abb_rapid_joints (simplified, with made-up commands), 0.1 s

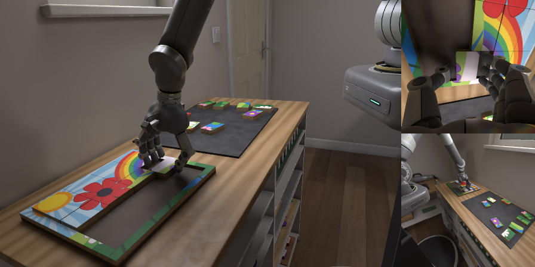R joints -11 42 -17 110 13 23 2, 622 -53 47, 19 -9 -98, 88 -43 21, 58, tips 0 -43 175, 30 38 178, 0 38 178, -30 39 178. Torso joints 845. Base. Camera 448 625 385, 10 -93 -36, -99 -7 -8
MoveAbsJ [-10.9,41.9,-17.0,109.5,12.9,22.9,2.2], v10, fine, tool0;
g_MoveTo 57.6;
Set_thumb [0.0,-42.5,175.3];
Set_index [30.3,38.5,178.1];
Set_middle [0.0,38.4,178.4];
Set_ring [-30.3,38.7,178.3];
Set_torso [844.6];
Set_base [0.0,0.0,0.0];

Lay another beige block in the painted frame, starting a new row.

MoveAbsJ [-10.2,42.4,-16.9,108.3,12.8,23.4,1.8], v50, fine, tool0;
g_MoveTo 59.8;
Set_thumb [0.0,-42.0,176.3];
Set_index [30.3,40.7,178.1];
Set_middle [0.0,40.6,178.4];
Set_ring [-30.3,40.5,178.3];
